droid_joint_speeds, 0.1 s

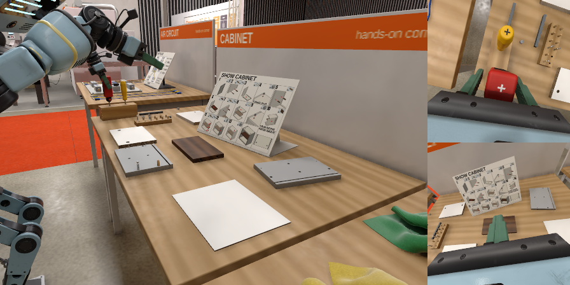R joints 127 76 -66 115 67 -64 38, 593 -389 1082, 86 7 -50, 9 -100 0, 0. L joints 133 64 -85 114 83 -88 53, 536 321 937, 36 1 -93, 5 -100 0, 66. Torso joints 306. Base. Camera 322 -1229 1139, 46 83 -33, 88 -48 1

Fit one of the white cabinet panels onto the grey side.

[0.00, -0.01, 0.00, 0.00, 0.00, 0.00, 0.00, 1.00, 0.26, 0.02, 0.24, 0.03, 0.30, -0.38, 0.00, 0.40, 0.000, 0.000, 0.000, 0.00]
